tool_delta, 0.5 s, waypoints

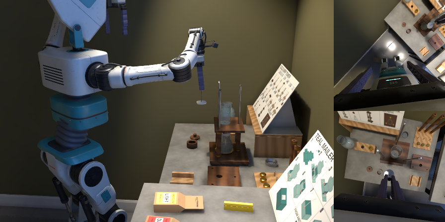R 157 468 1619, 10 99 -1, -8 0 -100, 13. L -261 205 1748, 0 100 0, 72 0 -69, 128. Base. Camera 1555, -1 34 94, 100 3 0

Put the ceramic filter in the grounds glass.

R586519493500500502494 L500500500
